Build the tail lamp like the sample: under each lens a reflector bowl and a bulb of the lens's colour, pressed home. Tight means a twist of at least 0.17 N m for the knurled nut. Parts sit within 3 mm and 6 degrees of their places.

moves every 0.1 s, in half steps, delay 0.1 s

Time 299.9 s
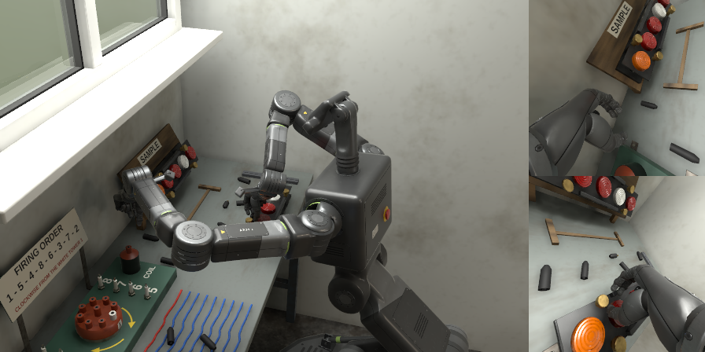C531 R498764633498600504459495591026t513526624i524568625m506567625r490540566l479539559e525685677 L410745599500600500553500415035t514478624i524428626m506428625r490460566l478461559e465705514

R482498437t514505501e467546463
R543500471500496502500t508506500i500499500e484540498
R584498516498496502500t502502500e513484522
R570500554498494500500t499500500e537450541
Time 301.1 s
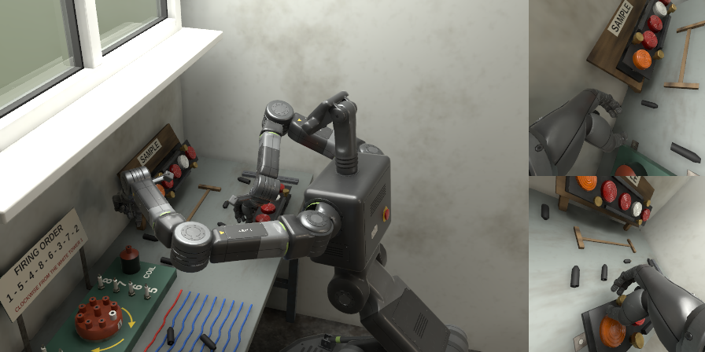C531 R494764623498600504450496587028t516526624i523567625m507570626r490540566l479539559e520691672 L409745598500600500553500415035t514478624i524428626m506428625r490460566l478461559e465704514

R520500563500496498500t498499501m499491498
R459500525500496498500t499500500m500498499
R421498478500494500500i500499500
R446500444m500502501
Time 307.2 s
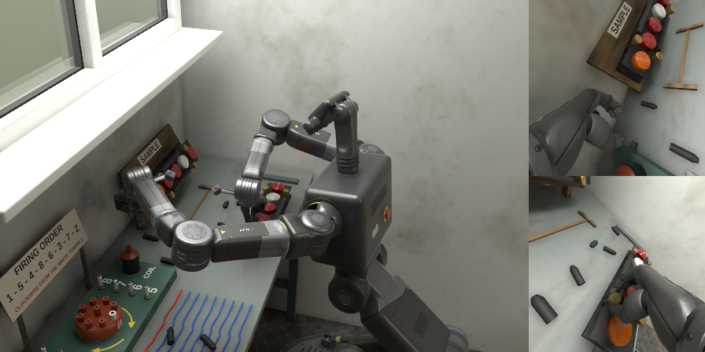C531 R496765627500600504516496599013t511532623i524560625m505562625r490543556l478542551e517699669 L410744599500600500553500415035t514478624i524428626m506428625r490460566l478461559e465704514

Rt509521492i497489496m500489495
Rt502505499i499497499m500497499
Rt500499500i500501500m500501500
Rt501499500i500502500m500501500
Rt501499500i500502500m500502500
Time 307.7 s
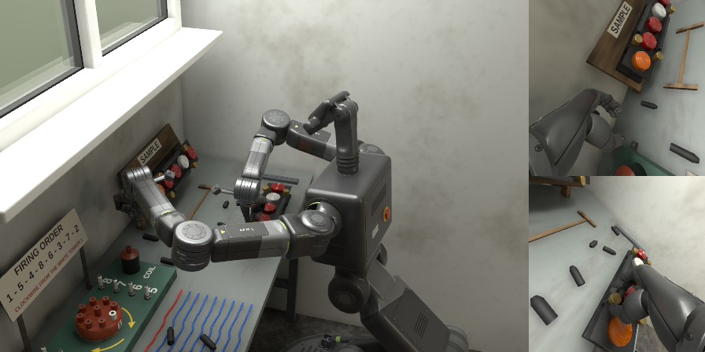C531 R496765627500600505517496599016t510531624i524560625m505563625r490543556l478542551e517699669 L410745599500600500553500415035t514478624i524428626m506428625r490460566l478461559e465704514

Rt501499500i500502500m500502500
Rt502493500i500507500m500507500r500499502l500499501
Rt503491500i500509500m501508500r500498506l500499503
Rt503494500m501505500r500498506l501497504
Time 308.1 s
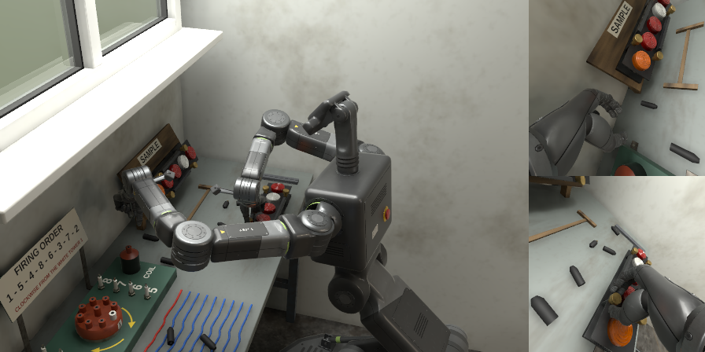C531 R496765627500600504517496598027t512526624i524566625m505569625r490542557l478541551e517699669 L410745599500600500553500415035t514478624i524428626m506428625r490460566l478461559e465704514

Rm501501500r500497504l501499505
R504496500i499501500r500500504
R502494500t501500501l501500503
R502488500r500501503l501499502
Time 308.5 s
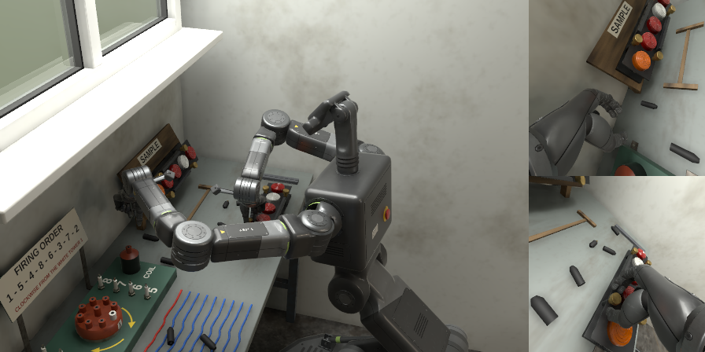C531 R496765627500600504517496598035t514522624i524571625m506572625r490540563l478539557e517699669 L410745599500600500553500415035t514478624i524428626m506428625r490460566l478461559e465704514

R502482502l500500502
R504470502
R504448500l500500501e512456500
R512428498498500500500e518434497
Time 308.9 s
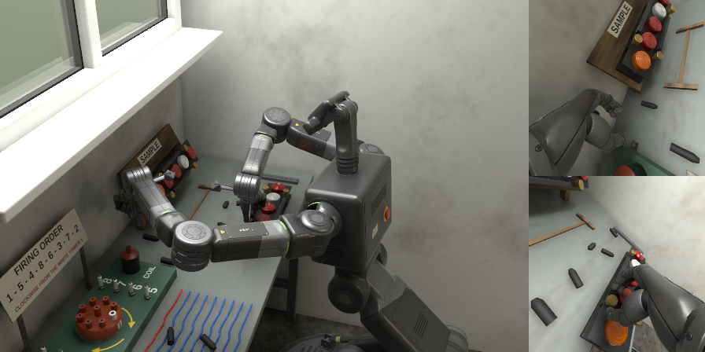C531 R496761627500600504517496598035t515522625i523571625m506572625r490540566l478539559e518697670 L410745599500600500553500415035t514478624i524428626m506428625r490460566l478461559e465704514

R530418493496500500500e526426499
R554424488496500500500e528432499
R579444480496500500500e532426491
R593472477496500500500e528438487
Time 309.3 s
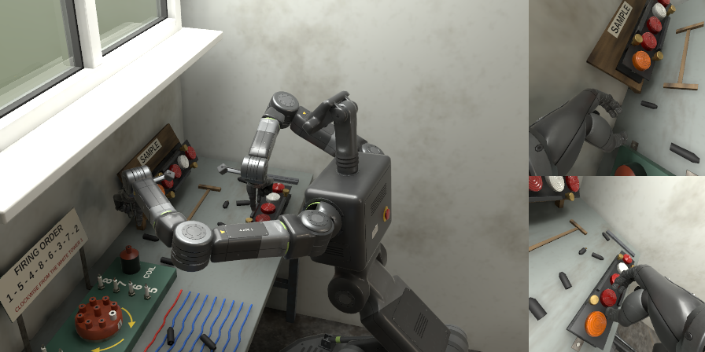C531 R503746625500600502517498599035t515522625i523571625m506572625r490540566l479539559e523683670 L410745599500600500553500415035t514478624i524428626m506428625r490460566l478461559e465704514

R593488477e518458485
R577498480
R554500488498500498500
R532500493
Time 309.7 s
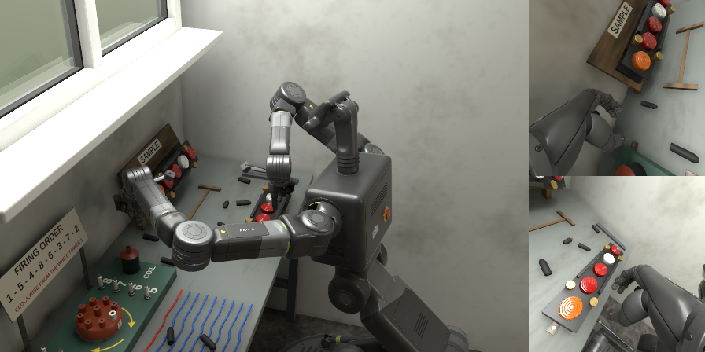C531 R520743621499600501517499599035t515522625i523571625m506572625r490540566l479539559e527673667 L410744599500600500553500415035t514478624i524428626m506428625r490460566l478461559e465704514

R516498496
hold
hold
hold
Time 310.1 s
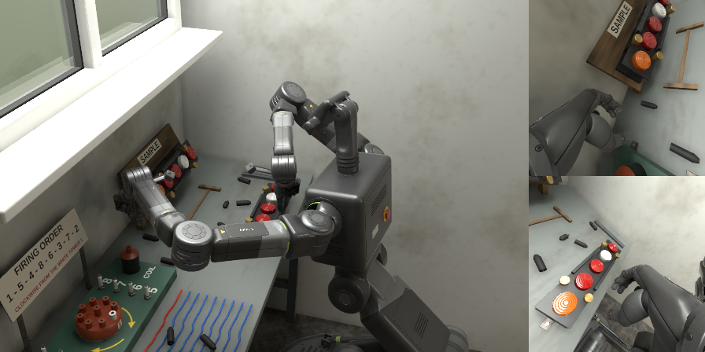C531 R523743620500600500517500599035t515522625i523571625m506572625r490540566l479539559e527673667 L410745599500600500553500415035t514478624i524428626m506428625r490460566l478461559e465704514

hold
hold
hold
hold
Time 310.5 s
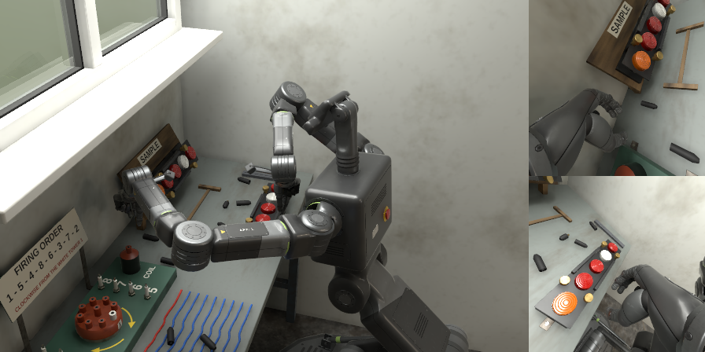C531 R523743620500600500517500599035t515522625i523571625m506572625r490540566l479539559e527673667 L410745599500600500553500415035t514478624i524428626m506428625r490460566l478461559e465704514

hold
hold
hold
hold
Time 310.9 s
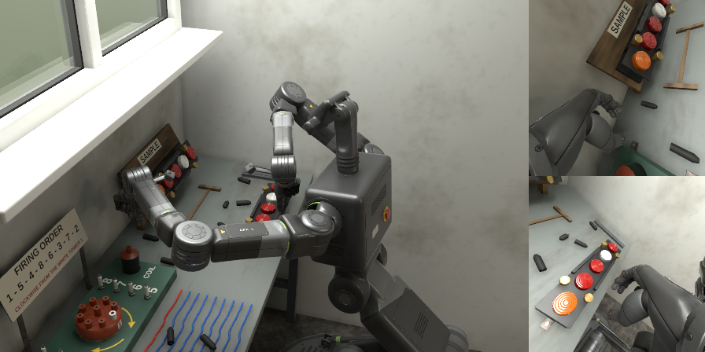C531 R523743620500600500517500599035t515522625i523571625m506572625r490540566l479539559e527673667 L410745599500600500553500415035t514478624i524428626m506428625r490460566l478461559e465704514

done
